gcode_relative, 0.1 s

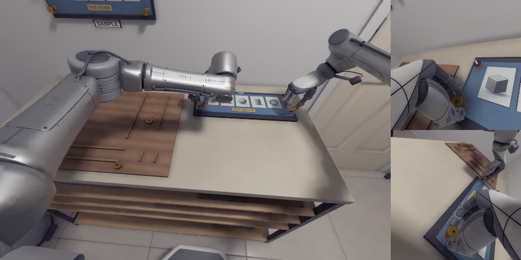R 714 -336 50, 1 0 -100, -21 98 0, 20, tips 16 32 134, 26 70 135, 7 67 136, -11 44 71. L 702 47 49, 0 0 -100, -63 -78 0, 21, tips 16 -32 134, 26 -69 136, 6 -70 136, -11 -43 71. Base. Camera 136 7 510, 66 7 -75, 11 -99 0

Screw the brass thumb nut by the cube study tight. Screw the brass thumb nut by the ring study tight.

T1 G91 G1 X-0.4 Y-0.2 Z0.0 A-0.2 B0.0 C-11.3 S3.1
T1 M100 (thumb) 0.5 5.2 -1.9
T1 M100 (index) -0.5 -2.6 -0.7
T1 M100 (middle) -0.5 -2.9 -1.4
T1 M100 (ring) 0.0 0.0 -1.5
T2 G91 G1 X-0.4 Y0.2 Z0.0 A0.1 B0.0 C-11.0 S3.3
T2 M100 (thumb) 0.5 -4.7 -1.1
T2 M100 (index) 0.0 2.4 -0.6
T2 M100 (middle) -0.3 2.4 -0.7
T2 M100 (ring) 0.0 0.5 -1.7
